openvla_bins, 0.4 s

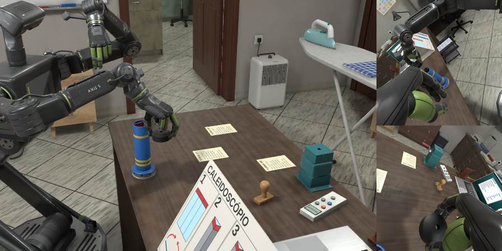R -84 25 1295, 2 90 44, 98 6 -18, 51, tips 15 10 125, 25 77 125, 6 75 125, -10 42 56, -22 42 51. L -339 -227 1518, 1 90 43, -31 -41 86, 7, tips 15 -36 125, 23 -57 125, 6 -58 126, -10 -40 66, -21 -39 60. Base. Camera 796, 0 -90 -44

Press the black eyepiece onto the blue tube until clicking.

80 70 160 128 127 130 97 128 128 128 128 128 128 128 128 128 128 128 128 128 128 128 128 128 128 128 128 128 16 128 128 128 128 128 128 128 128 128 128 128 128 128 128 128 128 128 128
